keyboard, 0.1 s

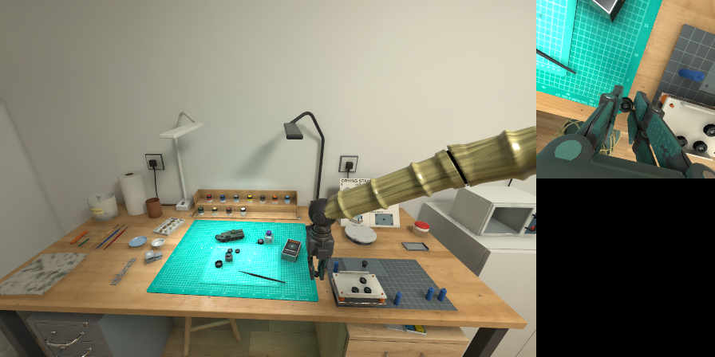R 165 566 544, 0 100 0, 100 0 -4, 19. Base. Camera 646, 0 38 93, 100 0 0

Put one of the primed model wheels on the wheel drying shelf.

> d23 r3 s4 x19
